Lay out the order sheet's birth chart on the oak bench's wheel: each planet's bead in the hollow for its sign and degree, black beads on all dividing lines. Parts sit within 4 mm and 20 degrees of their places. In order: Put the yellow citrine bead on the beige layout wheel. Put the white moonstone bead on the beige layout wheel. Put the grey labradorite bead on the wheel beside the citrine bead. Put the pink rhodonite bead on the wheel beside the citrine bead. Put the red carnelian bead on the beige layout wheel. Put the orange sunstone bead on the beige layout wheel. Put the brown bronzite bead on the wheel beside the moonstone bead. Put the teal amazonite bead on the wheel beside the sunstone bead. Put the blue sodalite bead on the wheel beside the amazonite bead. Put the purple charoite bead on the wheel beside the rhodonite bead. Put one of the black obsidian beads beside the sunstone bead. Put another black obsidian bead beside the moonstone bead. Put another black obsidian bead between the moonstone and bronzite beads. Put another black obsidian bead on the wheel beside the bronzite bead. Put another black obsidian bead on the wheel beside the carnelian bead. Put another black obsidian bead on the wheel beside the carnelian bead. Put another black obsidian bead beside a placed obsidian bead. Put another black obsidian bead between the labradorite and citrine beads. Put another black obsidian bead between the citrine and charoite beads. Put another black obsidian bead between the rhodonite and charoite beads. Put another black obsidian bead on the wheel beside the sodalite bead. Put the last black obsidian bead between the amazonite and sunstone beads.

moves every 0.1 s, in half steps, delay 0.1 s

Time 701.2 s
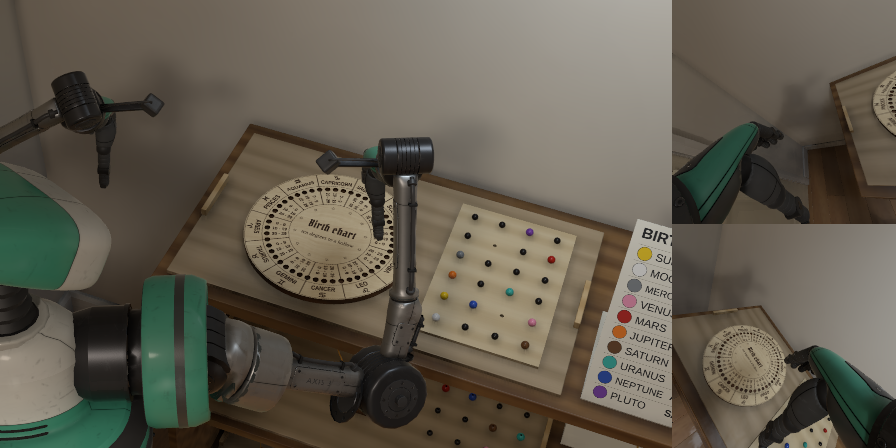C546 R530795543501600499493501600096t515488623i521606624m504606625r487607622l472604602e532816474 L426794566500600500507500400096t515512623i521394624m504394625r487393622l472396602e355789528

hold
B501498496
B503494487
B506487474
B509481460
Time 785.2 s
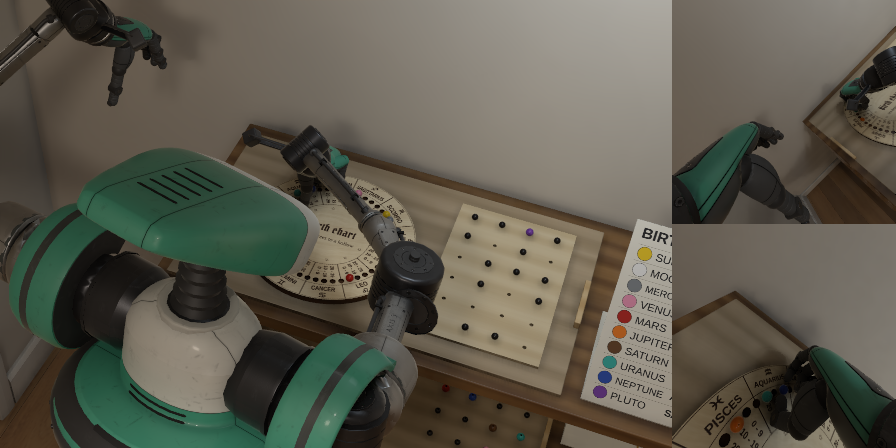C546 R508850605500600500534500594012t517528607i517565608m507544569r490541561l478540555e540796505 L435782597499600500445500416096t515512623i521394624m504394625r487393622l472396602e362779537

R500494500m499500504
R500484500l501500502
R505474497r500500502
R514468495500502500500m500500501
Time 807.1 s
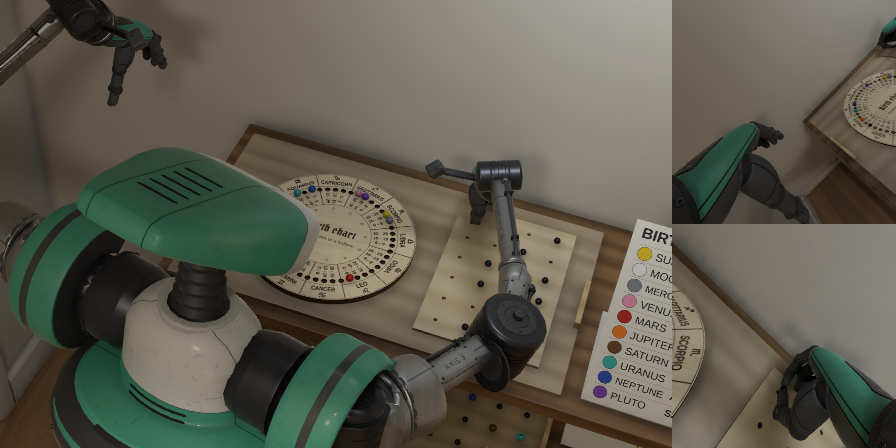C546 R580847591500600500518500598001t517534606i519556608m507544568r490540561l479540555e572796482 L435782597499600500445500416096t515512623i521394624m504394625r487393622l472396602e362778537

R428484484500506500500
R405492483500506500500
R391500481499508498500
R386502480497508500500
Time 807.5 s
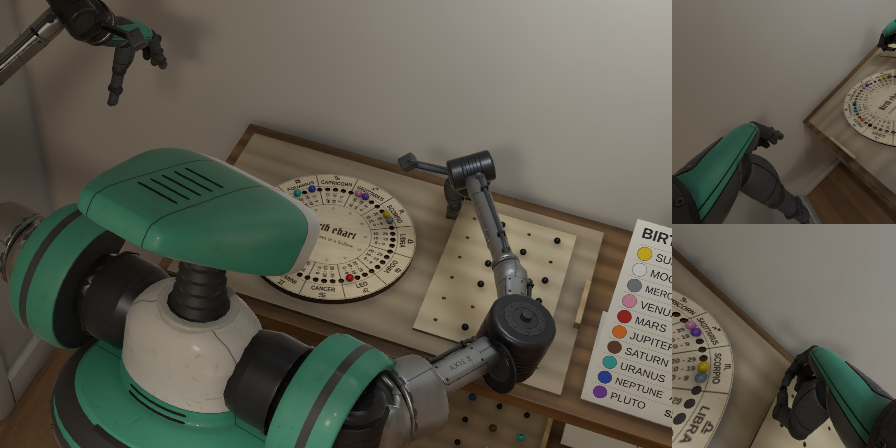C546 R567843588500600501521499598001t518534606i519556608m507544566r490541559l478541554e575794480 L435782597499600500445500416096t515512623i521394624m504394625r487393622l472396602e362778537

R387500479498508501500
R387500479498506501500e485498518
R387500479500506500500e480498524
R386500480500508500500e475500530
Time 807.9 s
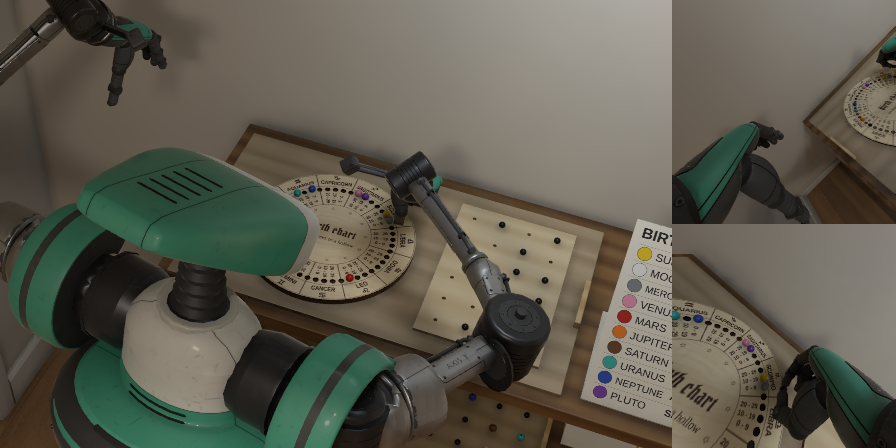C546 R544843584500600500526500596001t518534606i519556608m507545566r490541559l478541554e573795482 L435782597499600500445500416096t515512623i521394624m504394625r487393622l472396602e362778537

R387502479498508501500e469504536
R389500480497508500500
R389498480497506500500
R387500479500506500500
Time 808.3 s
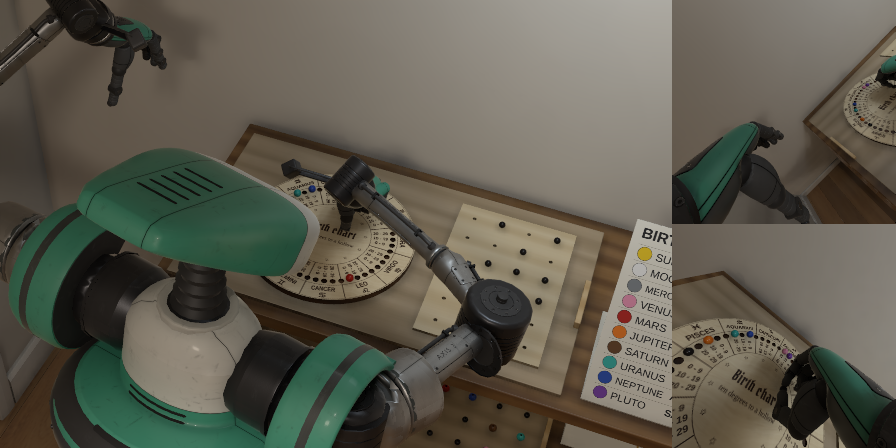C546 R522843580500600500532500595001t518534606i519556608m507545566r490541559l478541554e567795488 L435782597499600500446500416096t515512623i521394624m504394625r487393622l472396602e362779537

R390502479500508500500
R396504480500508500500
R412504483e448500534
R435506487500504500500
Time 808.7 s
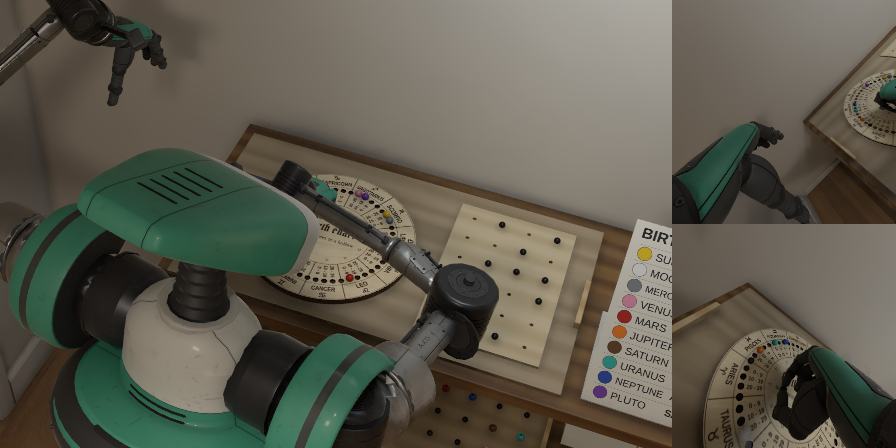C546 R497844575500600500537500593001t518534606i519556608m507545566r490541559l478541554e554797498 L435782597499600500446500416096t515512623i521394624m504394625r487393622l472396602e362778537

R458504493
R474506494498502501500
R486502498
hold
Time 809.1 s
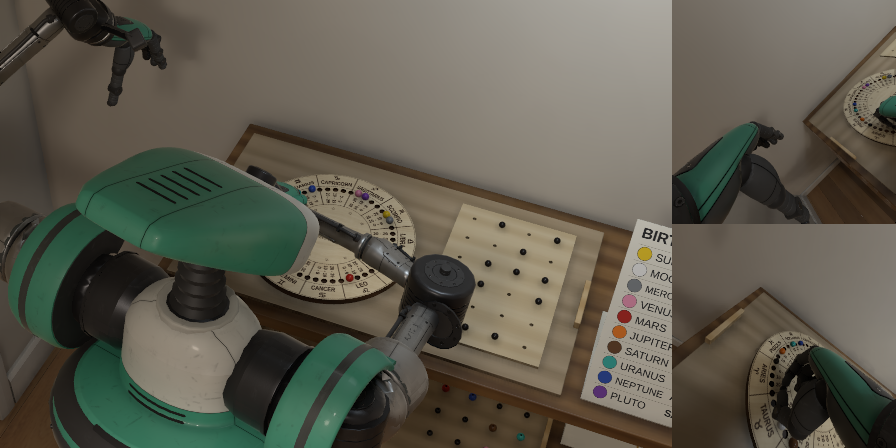C546 R490845574500600500538500592001t518534606i519556608m507545566r490541559l478541554e550797500 L435782597499600500445500416096t515512623i521394624m504394625r487393622l472396602e362778537

hold
hold
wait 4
R500508500
R501516502
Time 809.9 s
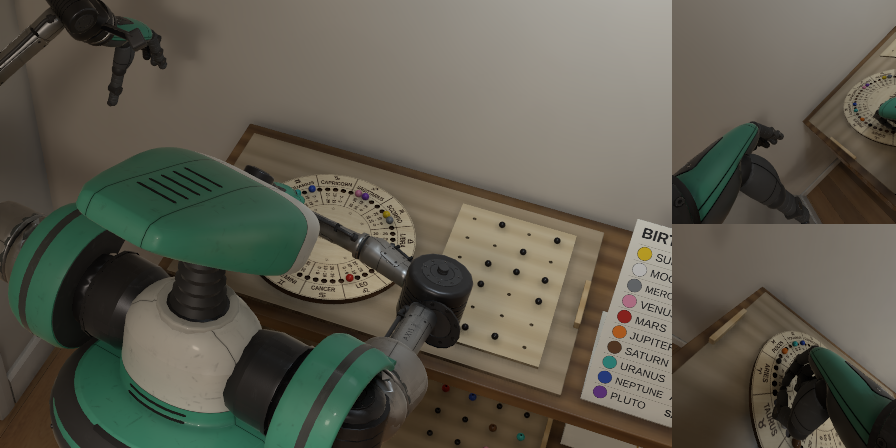C546 R489845574500600500538500592001t518534606i519556608m507545566r490541559l478541554e550798500 L435782597499600500446500416096t515512623i521394624m504394625r487393622l472396602e362778537

R503522500
R502522499i501497499r500501500
R500518500t500501500i500499500
R500512500t500499500i500501500r500499500
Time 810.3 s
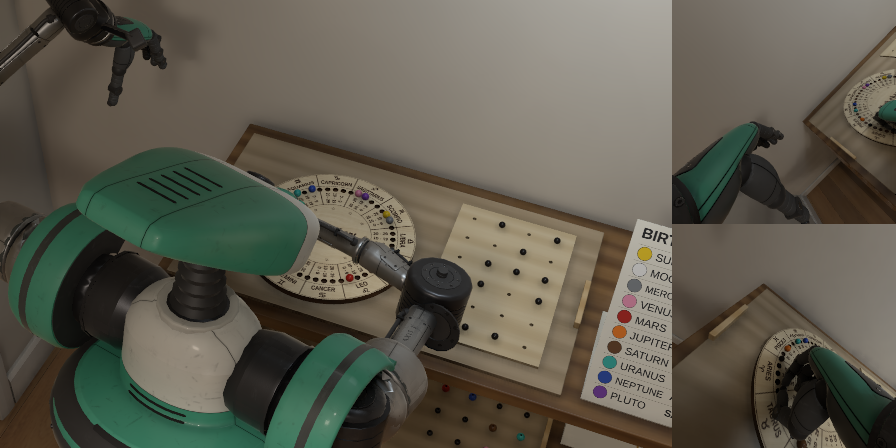C546 R489848574500600500538500592001t518534606i519556608m507545566r490541559l478541554e550799500 L435782597499600500446500416096t515512623i521394624m504394625r487393622l472396602e362778537

Rt500498500r500499500
Rt500498500i500502500
Rt500497500i500503500
Rt500495500i499507499m500500501r500500501l500500501
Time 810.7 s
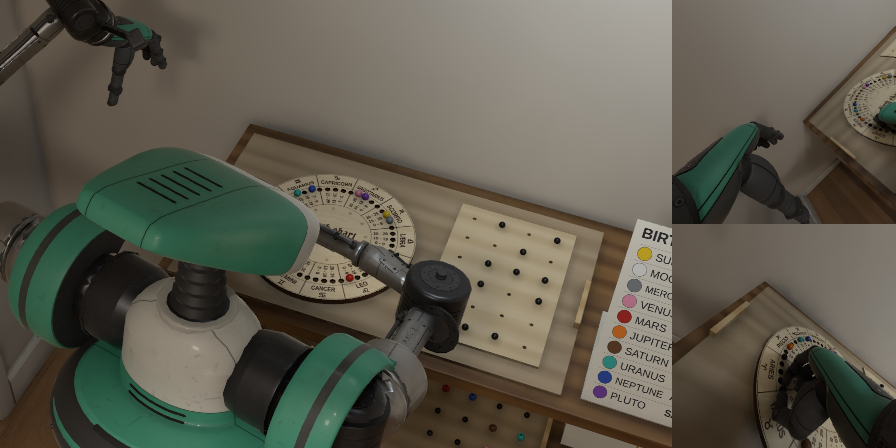C546 R489850574500600500538500592003t518532607i519557608m507545566r490540560l478541554e549800500 L435782597499600500446500416096t515512623i521394624m504394625r487393622l472396602e362778537

Ri499508499m500499504r500500503l500500502
Rt500498500i499506500m500500505r500500504
Rm500500505
R500494500m500500504r500500502l500500502
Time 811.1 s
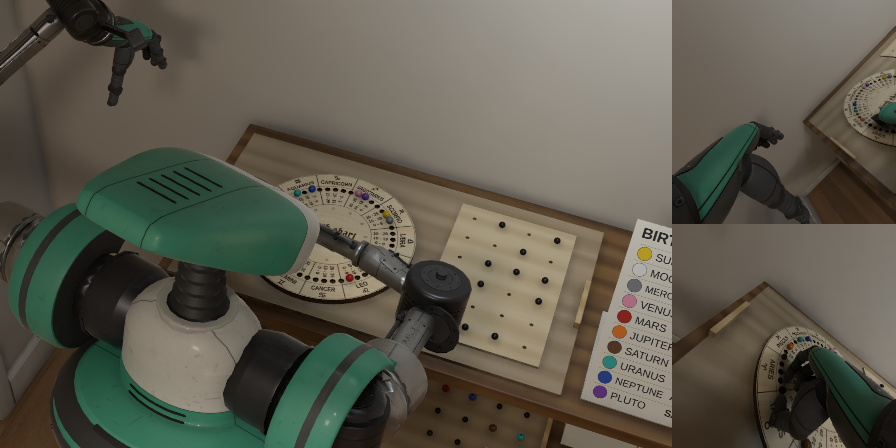C546 R489850574500600500538500592011t518528607i518565607m507544569r490540562l478541556e549800500 L435782597499600500445500416096t515512623i521394624m504394625r487393622l472396602e362778537

R500484500r500500502
R504474499t499500500m500499502r500500502
R512470496502502499500r500500502l500500501
R531472495502504499500l501498502
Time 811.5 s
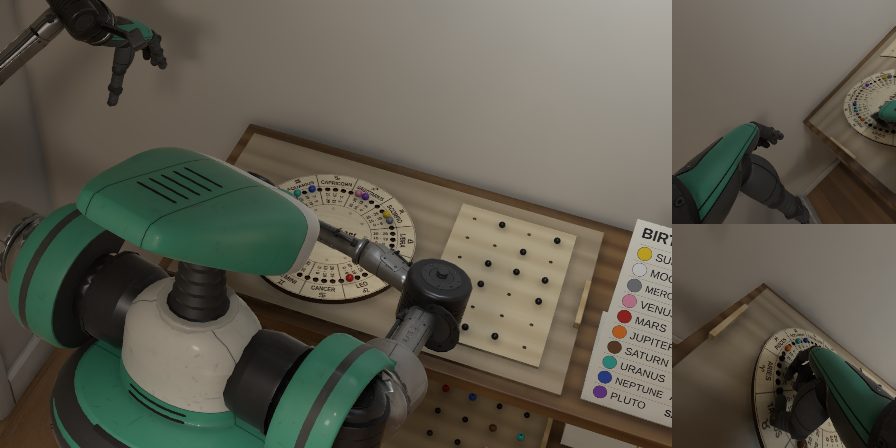C546 R489847574500600500538500592011t518528607i517566608m507544573r490540565l478541557e550799500 L435782597499600500445500416096t515512623i521394624m504394625r487393622l472396602e362778537

R551478493500506500500e535484483
R576486490498510501500e549488473
R597494488500512500500e560492460
R612498485500514500500e565498450
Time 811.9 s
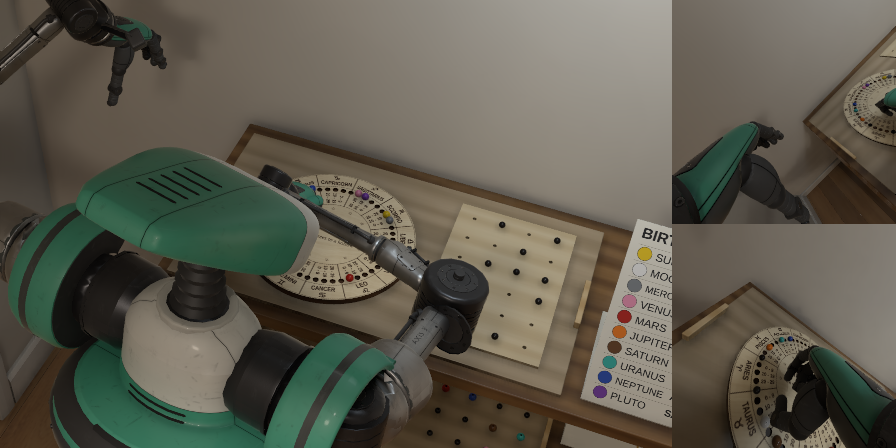C546 R499843573500600500542500591011t517528607i517566608m507543574r490540566l479539559e556796497 L435782597500600500445500416096t515512623i521394624m504394625r487393622l472396602e362778537

R616498485500514500500e564496445
R616500485500514500500e557496443
R615500486500512500500e553496443
R616498485500514500500
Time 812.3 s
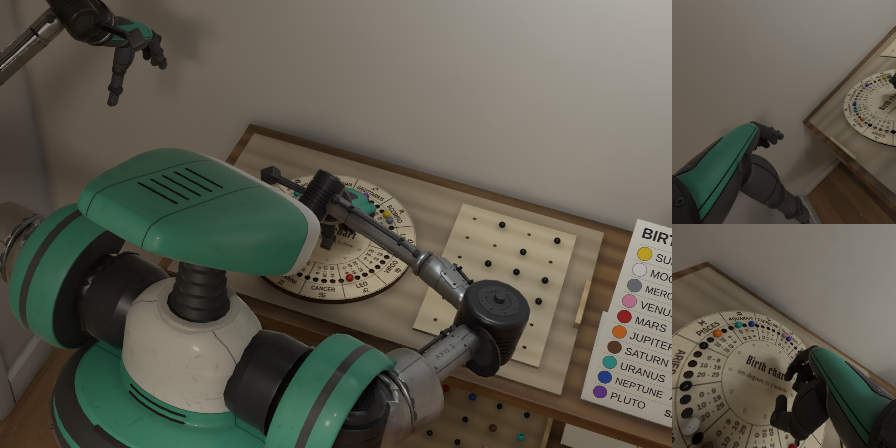C546 R521843570500600501551500586011t517528607i517566608m507543574r490540566l479539559e569796486 L435782597499600500445500416096t515512623i521394624m504394625r487393622l472396602e362779537

R616500485499514498500
R617498486499514498500
R616498487500514500500e532492448
R615500486500514500500e528490449
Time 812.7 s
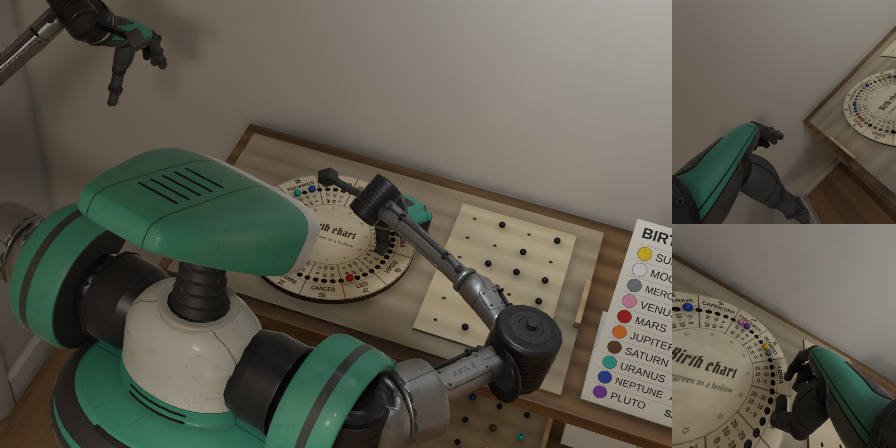C546 R545843567500600500558500581011t517528607i517566608m507543574r490540566l479539559e578796475 L435782597500600500445500416096t515512623i521394624m504394625r487393622l472396602e362779537

R615498486500514500500e524490451
R612502485500514500500e521494456
R607506486500512500500
R590510488500510500500
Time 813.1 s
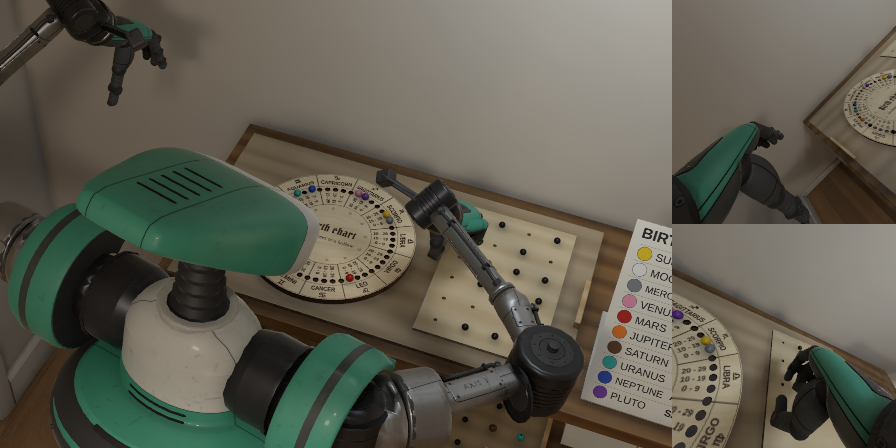C546 R570843564500600500567500574011t517528607i517566608m507543574r490540566l479539559e584794464 L435782597499600500446500416096t515512623i521394624m504394625r487393622l472396602e362778537

R569512491500508500500
R544512493502506499500
R527508496502504499500
R513506498
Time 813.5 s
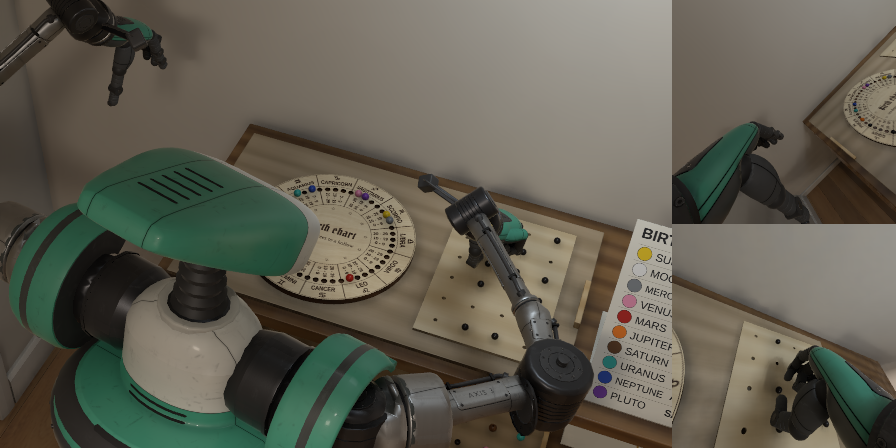C546 R583845562500600500570500571011t517528607i517566608m507543574r490540566l479539559e585794461 L435782597499600500446500416096t515512623i521394624m504394625r487393622l472396602e362778537

hold
hold
R500500500
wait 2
R498508501
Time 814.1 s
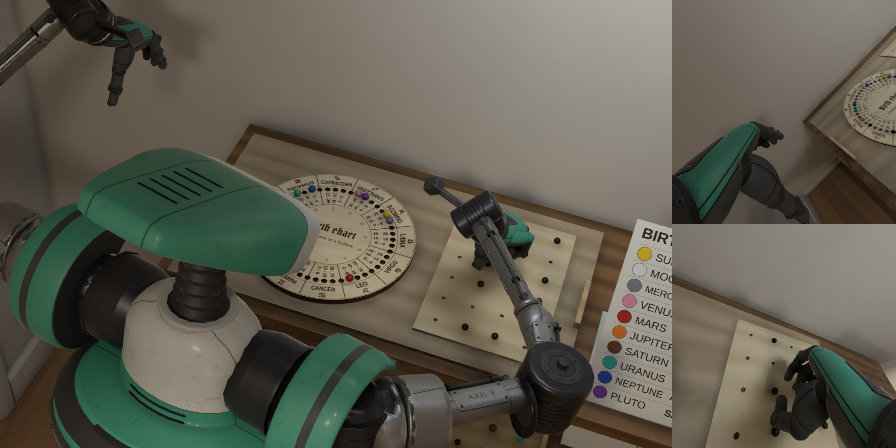C546 R584846562500600500571500571011t517528607i517566608m507543574r490540566l479539559e585795460 L435782597499600500445500416096t515512623i521394624m504394625r487393622l472396602e362778537

R497516502
R497524502
R500524503t500503500i500497500
R501518502t500505500i500495500
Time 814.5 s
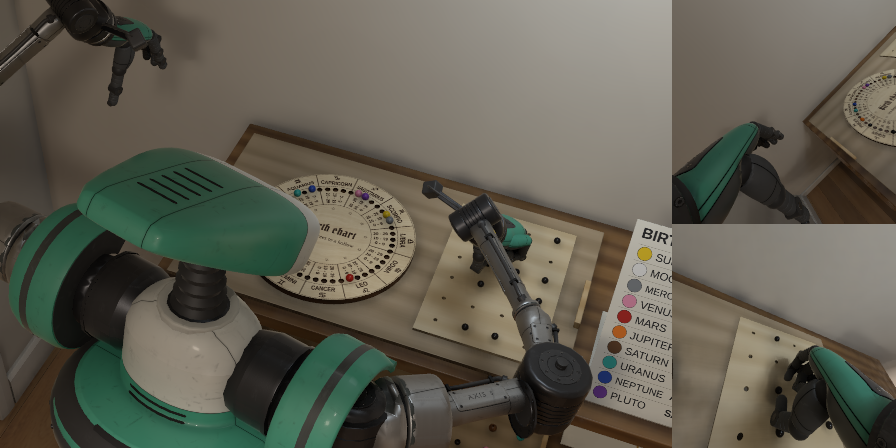C546 R584850563500600500571500571011t517528607i517566608m507543574r490540566l479539559e584797461 L435782597499600500445500416096t515512623i521394624m504394625r487393622l472396602e362778537

R500510500
Ri501495500
Ri501495500
R500500500t501501500i501495500
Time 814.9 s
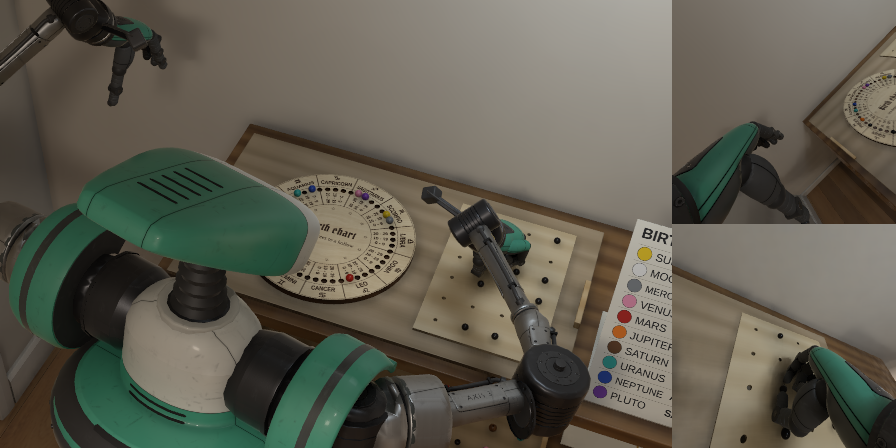C546 R584852563500600500571500571004t517533607i518561608m507543574r490540566l479539559e584797461 L435782597499600500445500416096t515512623i521394624m504394625r487393622l472396602e362778537

R500500500t500502500i500495500
Rt500503500
Rt500500499i500498499
Rt501502498i501497497m500500497r500500497l500501498
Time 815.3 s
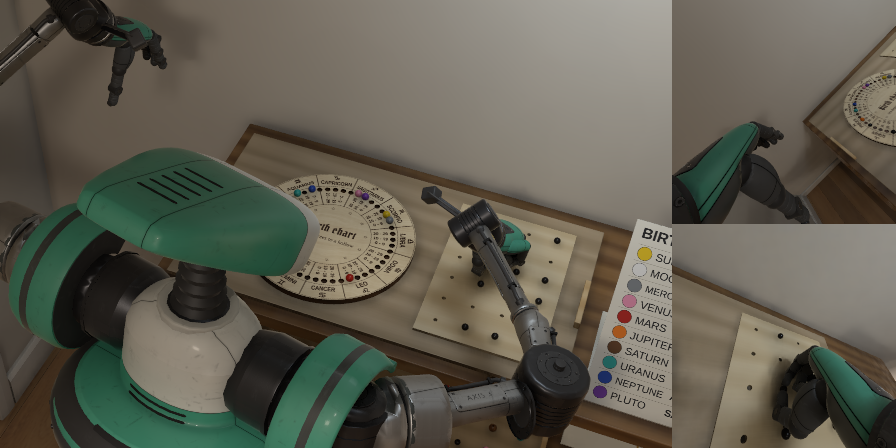C546 R584852563500600500571500571001t517534607i518556609m507543574r490540566l479539559e584797461 L435782597499600500445500416096t515512623i521394624m504394625r487393622l472396602e362778537

Rl501500497
Rt500504498i500496498m500500497
R500492500t500503499m500500497r500500497l500500498
R499480498i501496499m500500497r500500497l500500498
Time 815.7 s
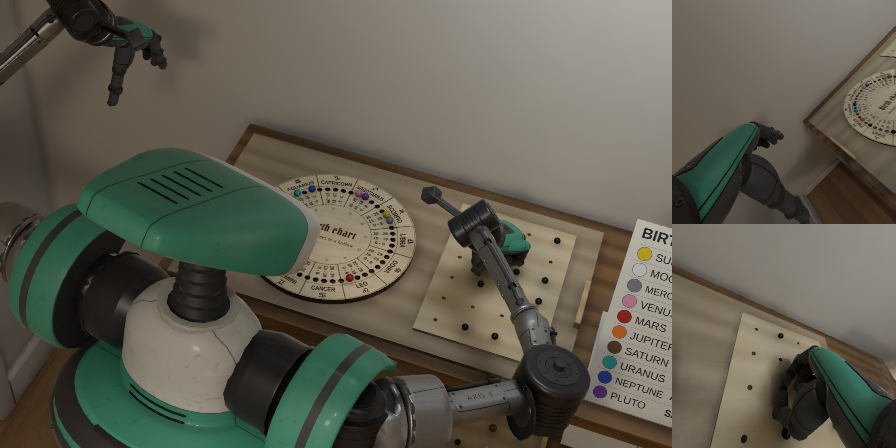C546 R584852563500600500571500571000t518534606i519556608m507543571r490540563l479539557e584797461 L435782597499600500445500416096t515512623i521394624m504394625r487393622l472396602e362778537

R494468499m500500497e503482500
R487462499m500500497r500501498l500501498
R472464498500502500500
R452472497
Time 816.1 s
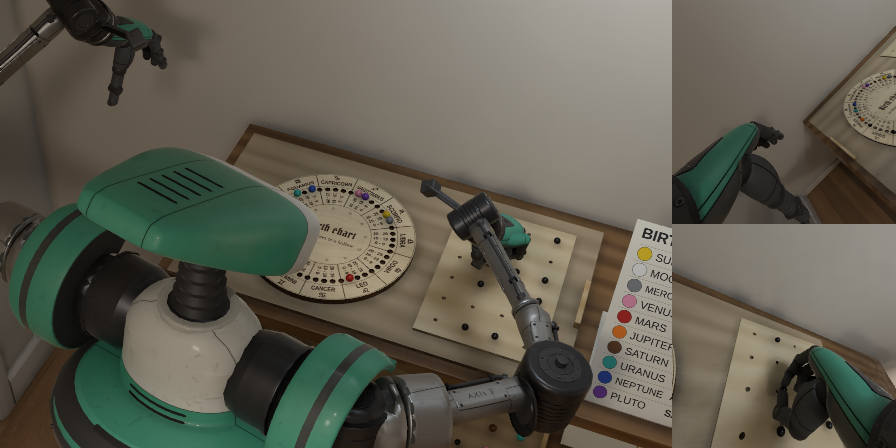C546 R583847563500600501571499571000t518534606i519556608m507543568r490540560l479539555e584795461 L435782597499600500445500416096t515512623i521394624m504394625r487393622l472396602e362778537

R428484499498504501500
R408494498
R396500497499504498500
R390500496499504498500e479502544
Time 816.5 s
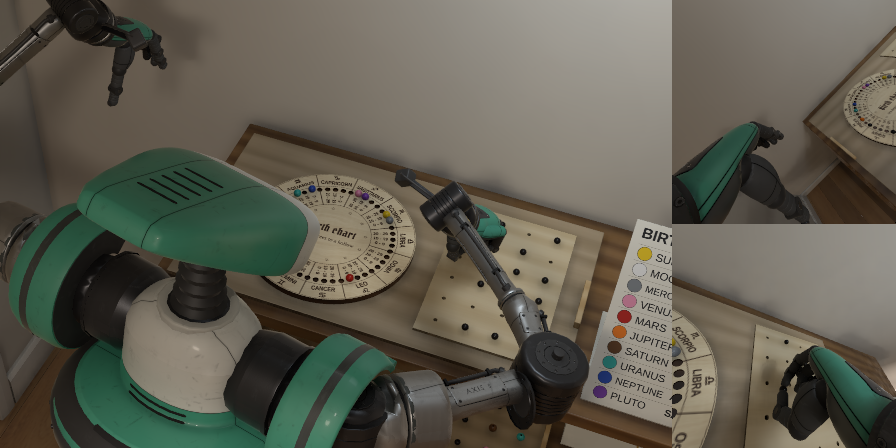C546 R570843562499600500572500569000t518534606i519555608m507543566r490541560l479540554e583794464 L435782597499600500446500416096t515512623i521394624m504394625r487393622l472396602e362778537

R390500496498504501500e475502552
R391498498498504501500e471504552
R393502497500504500500e464510557
R391498498500504500500e458508559
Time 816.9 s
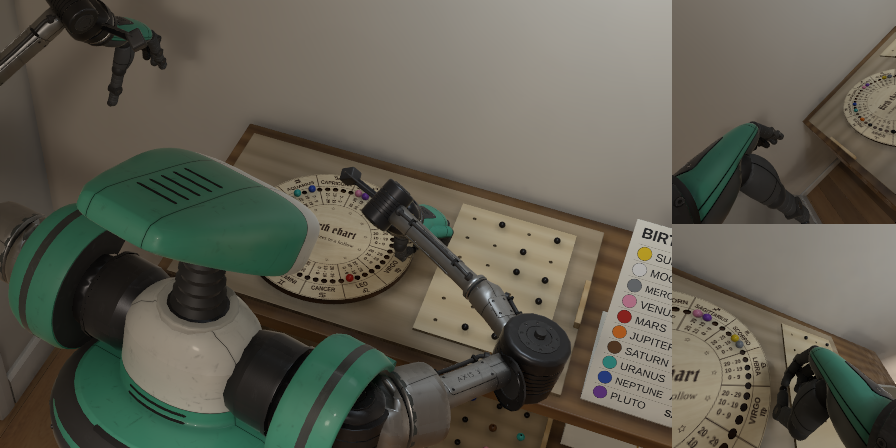C546 R548843562500600500574500567000t518534606i519555608m507543566r490541560l479540554e578796474 L435782597499600500446500416096t515512623i521394624m504394625r487393622l472396602e362779537

R390502496498506501500e452510560
R391500498e446508562
R391500498499504498500
R393500497499504498500
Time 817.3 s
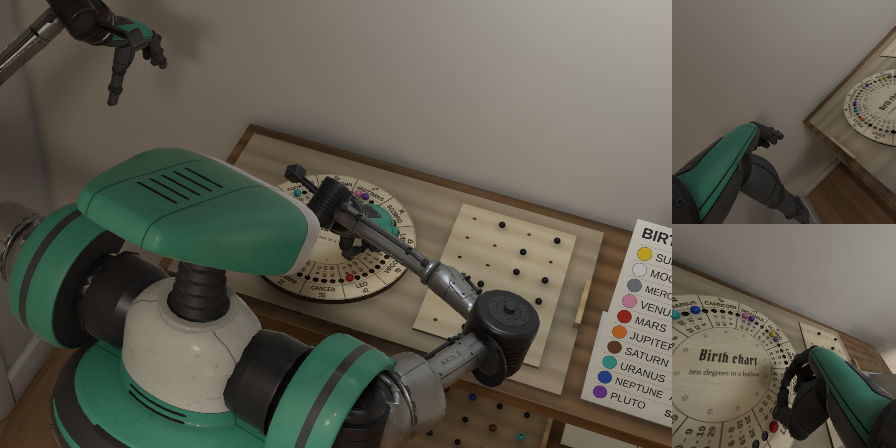C546 R526843561500600500577500564000t518534606i519555608m507543566r490541560l479540554e569797485 L435782597499600500445500416096t515512623i521394624m504394625r487393622l472396602e362778537

R394500496500504500500e435486558
R400504497498504501500e437464554
R416504498500504500500e442462546
R434506497e453478533
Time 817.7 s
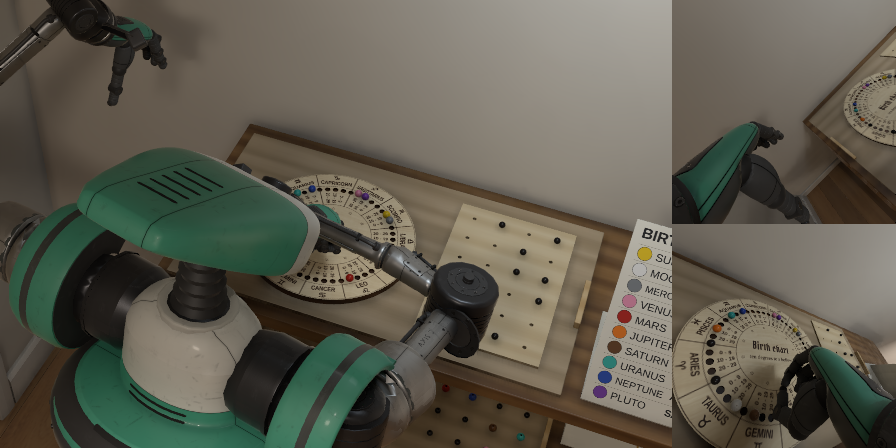C546 R503844561500600500579500562000t518534606i519555608m507543566r490541560l479540554e553793499 L435782597499600500445500416096t515512623i521394624m504394625r487393622l472396602e362778537

R457506498e471482521
R476502500e482482513
R487500499e490486507
hold
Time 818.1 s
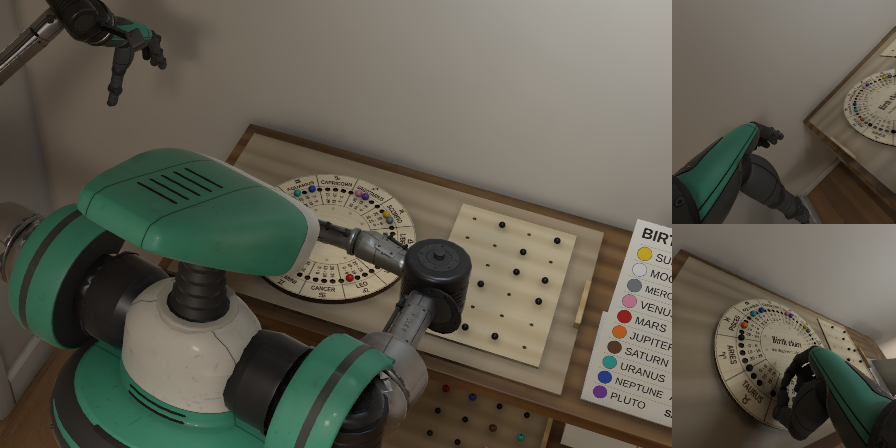C546 R495845560500600500579500561000t518534606i519555608m507543566r490541560l479540554e549791502 L435782597499600500446500416096t515512623i521394624m504394625r487393622l472396602e362779537

hold
R500500500
hold
R500500500500502500500
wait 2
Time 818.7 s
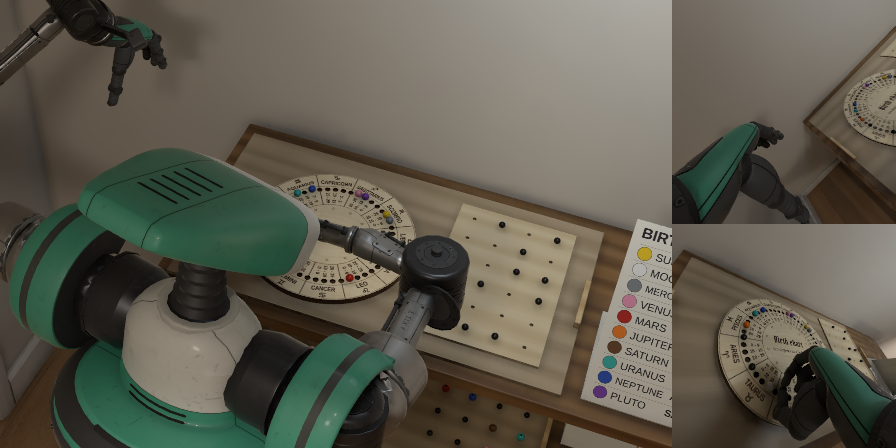C546 R494845560500600500580500561000t518534606i519555608m507543566r490541560l479540554e548790503 L435782597499600500445500416096t515512623i521394624m504394625r487393622l472396602e362779537

hold
R503508500
R504516502
R504522502
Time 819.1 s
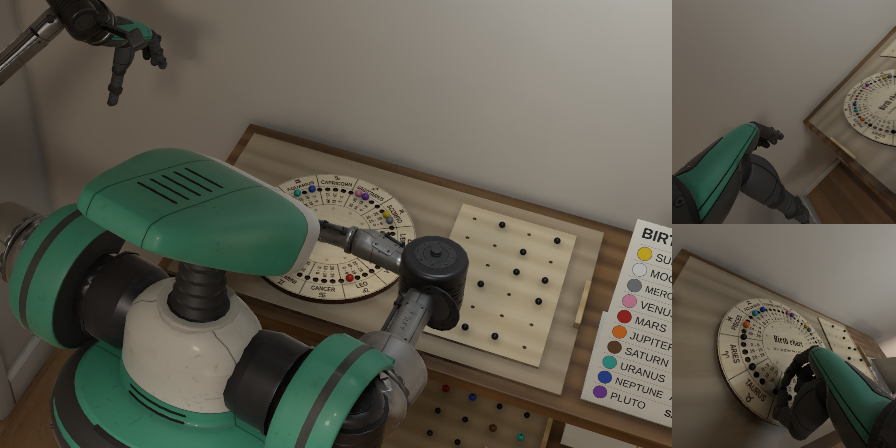C546 R495846560500600500580500560000t518534606i519555608m507543566r490541560l479540554e548790503 L435782597499600500445500416096t515512623i521394624m504394625r487393622l472396602e362779537

R503522500t500502499i500497498m500501500r500501499
R502518499t500501500i500499500m500501500r500500499
R500510500t500499500i500501500m500499500r500499500
R500504500t500498500m500499500r500499501
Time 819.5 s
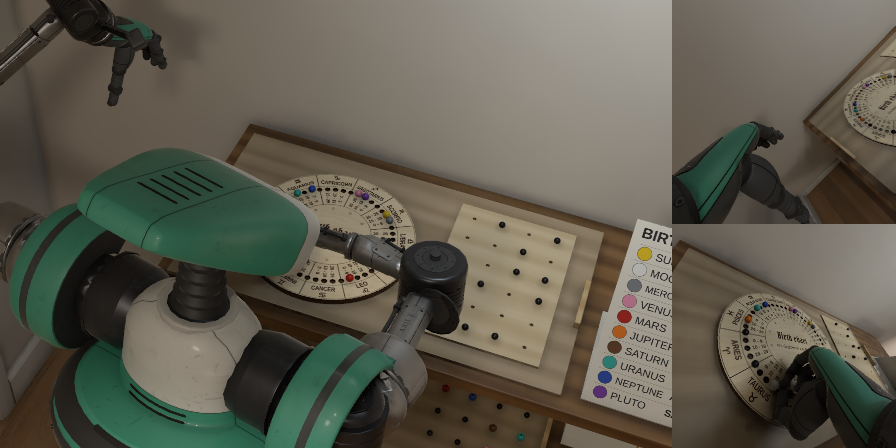C546 R495850561500600500580500560001t518534607i519556609m507544566r491541559l479540554e548792502 L435782597499600500445500416096t515512623i521394624m504394625r487393622l472396602e362779537

Rt500498500i500502500
Rt500497500i500503500
Rt500495500i499507500m500500501r500500501l500500501
Ri499508499m500500504r500500502l500500502
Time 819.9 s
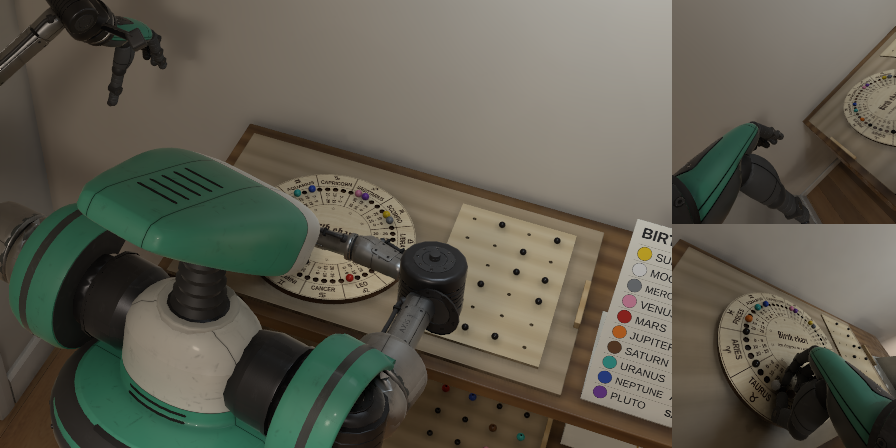C546 R495850561500600500580500561006t518530607i519560609m507543566r491541560l479540554e548793502 L435782597499600500445500416096t515512623i521394624m504394625r487393622l472396602e362779537

Rt500498500m500500506r499500503
Rm499501506r499501503l500500502
R499494498r500500503
R499484498r500500502l500500502
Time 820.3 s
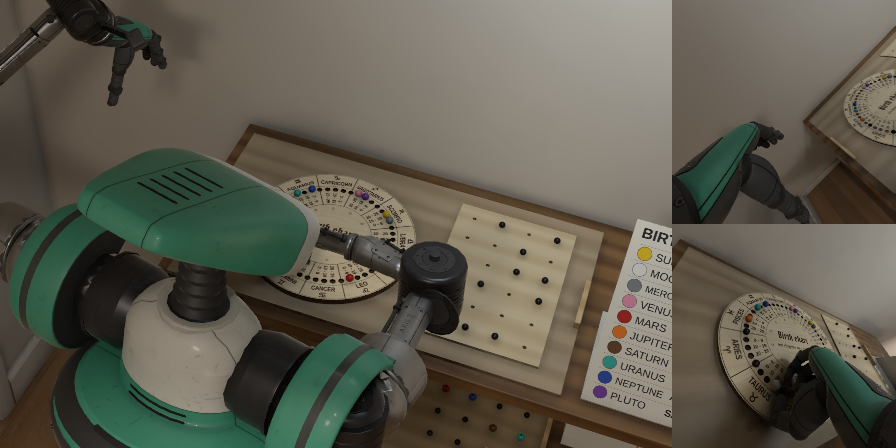C546 R495850561500600500580500561011t518528607i518566608m506543573r490541563l478540556e548793502 L435782597499600500445500416096t515512623i521394624m504394625r487393622l472396602e362779537

R504474499500498500500m500500501r500500502
R513470498r500500502l500500502
R532472497500496500500
R553478492500492500500e549480473
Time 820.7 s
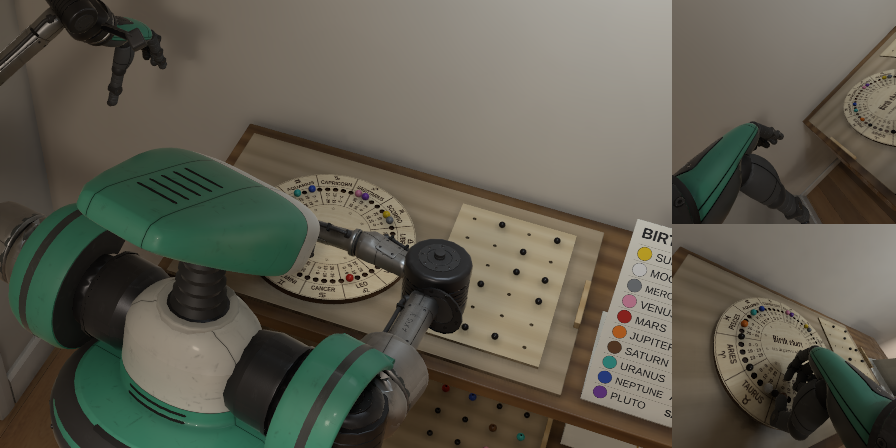C546 R498845560500600500579500562011t518528607i518566608m506543574r490541566l478540559e551790501 L435782597500600500445500416096t515512623i521394624m504394625r487393622l472396602e362779537

R577486492500488500500l501499501e569480456
R600494489500486500500e582482440
R615498486500484500500e589488425
R619500485500484500500e585490416
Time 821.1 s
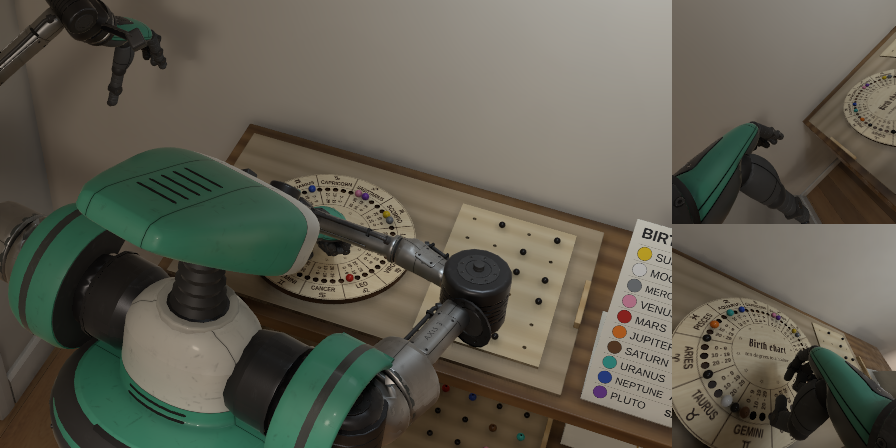C546 R513843559500600500574500568011t518528607i518566608m506543574r490541566l479539559e562787494 L435782597500600500445500416096t515512623i521394624m504394625r487393622l472396602e362778537

R617498486500482500500e576490410
R617498486500482500500e567490407
R617498486500482500500e558492405
R617500486500484500500e549496407
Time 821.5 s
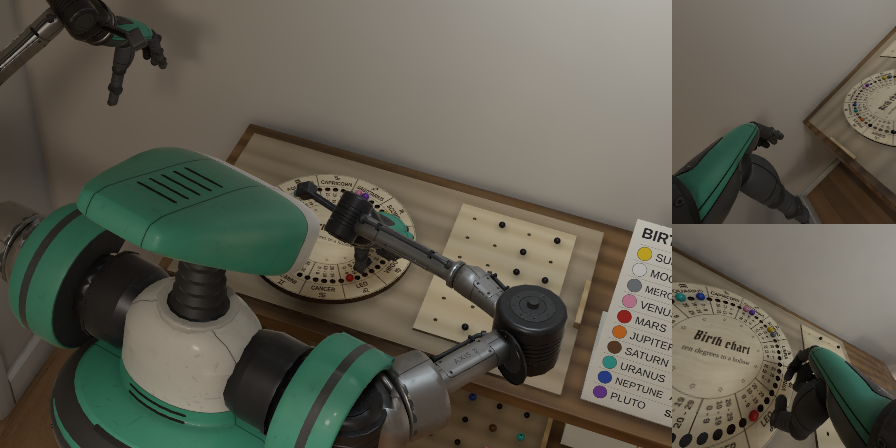C546 R537843556500600500565500576011t518528607i518566608m506543574r490541566l479539559e578785476 L435782597500600500445500416096t515512623i521394624m504394625r487393622l472396602e362778537

R617498486500484500500e538496412
R617500486500484500500e531496415
R615500486500484500500e524496422
R608504487503484500500e516500432
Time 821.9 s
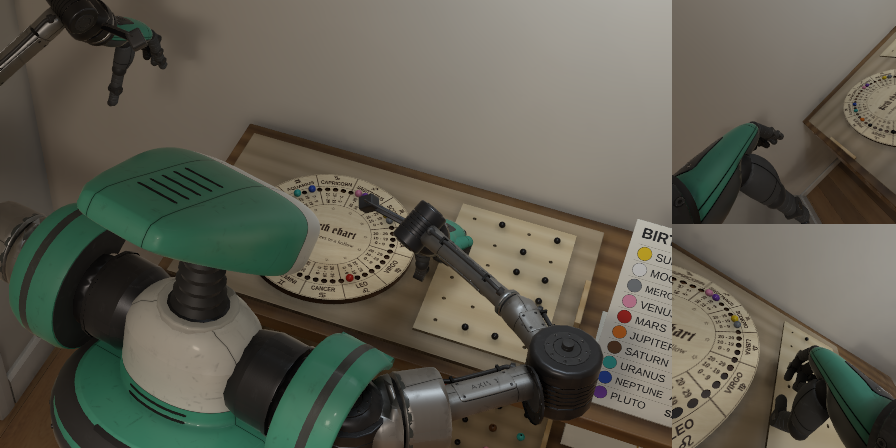C546 R560843553500600500555500583011t518528607i518566608m506543574r490541566l479539559e586785459 L435782597500600500445500416096t515512623i521394624m504394625r487393622l472396602e362778537

R592510489503486500500e510504449
R570514492502490499500
R547514494500494500500
R528508498500496500500
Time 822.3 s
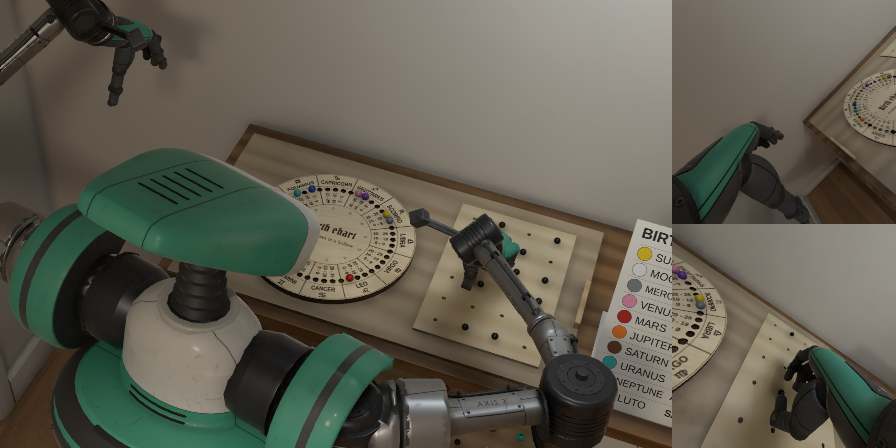C546 R577845551500600500548500588011t518528607i518566608m506543574r490541566l479539559e589785448 L435782597499600500445500416096t515512623i521394624m504394625r487393622l472396602e362779537

R513504498
R504502499
hold
R500500500
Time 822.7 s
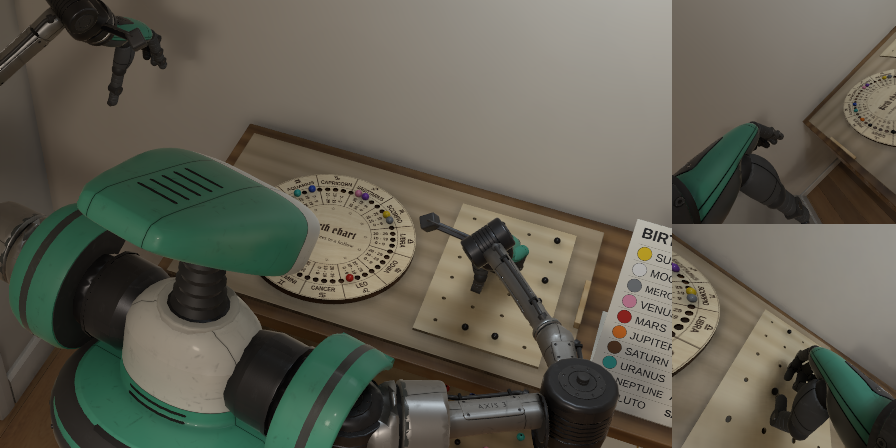C546 R580846551500600500547500588011t518528607i518566608m506543574r490541566l479539559e589785446 L435782597499600500446500416096t515512623i521394624m504394625r487393622l472396602e362779537

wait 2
R498508501
R496516501
R496524501
R497524502t500503500i500497500
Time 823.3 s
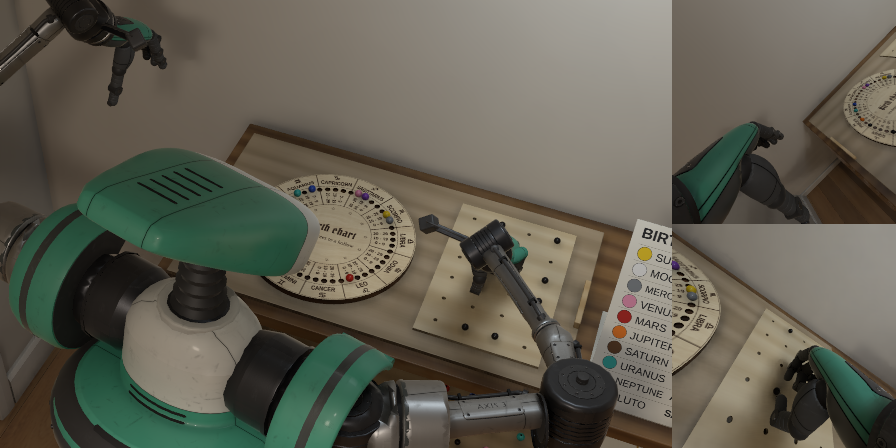C546 R580848551500600500547500588011t518528607i518566608m506543574r490541566l479539559e589786447 L435782597499600500445500416096t515512623i521394624m504394625r487393622l472396602e362779537

R498520501t500505500i500495500
R500512500
Ri500495500
Ri501495500
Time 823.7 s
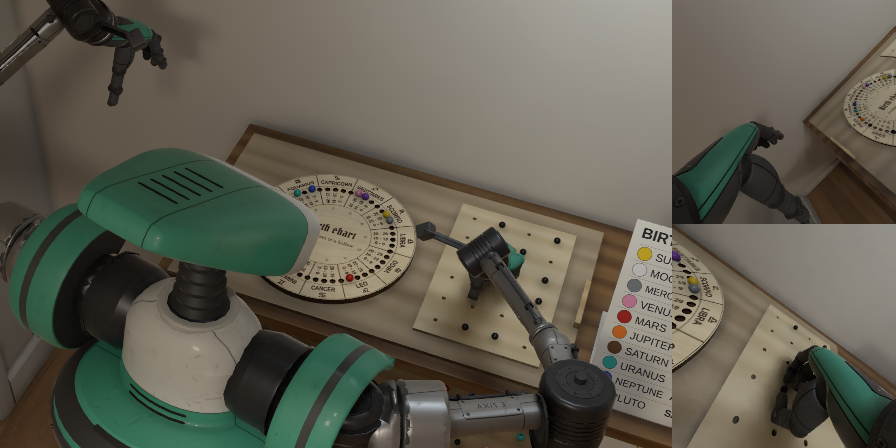C546 R579852551500600500547500589006t518532607i518562608m506543574r490541566l479539559e589788447 L435782597499600500445500416096t515512623i521394624m504394625r487393622l472396602e362779537

Rt500501500i501495500
Rt500502500i501495500
Rt500503500i500495500
Rt500500499i500499499
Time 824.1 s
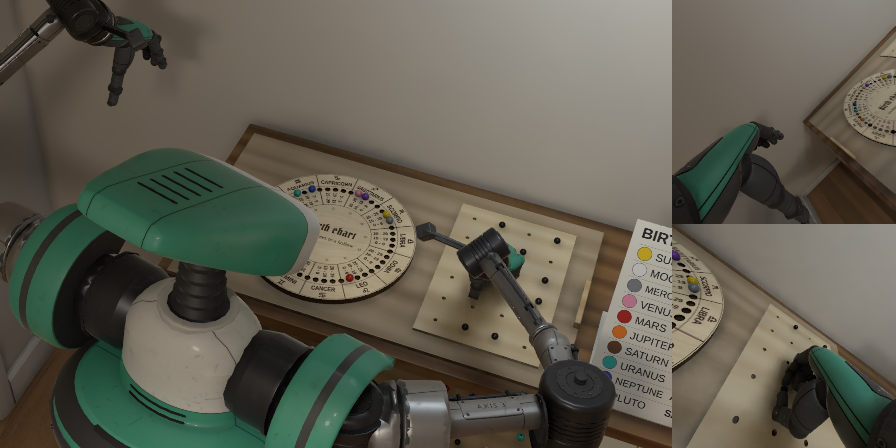C546 R579852551500600500547500588002t518533607i519557608m506543574r490541566l479539559e589788447 L435782597499600500445500416096t515512623i521394624m504394625r487393622l472396602e362779537

Rt500502498i500498498m500500498r500500497l500500498
Rm500500497
Rt500504499i500497499m500500497r500500497l500500497
R499492498m500500497r500500497
